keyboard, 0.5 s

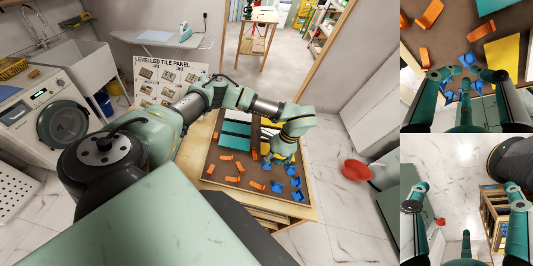R 552 375 -231, 0 100 0, -65 0 76, 142, tips 0 -82 147, 71 41 147, -71 41 147. L 297 567 331, 0 100 0, 6 0 100, 19, tips 0 17 147, 15 -9 147, -15 -9 146. Base. Head 50 50. Camera 642, 0 77 64, 100 0 0

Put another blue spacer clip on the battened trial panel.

L> a3 f8 w2
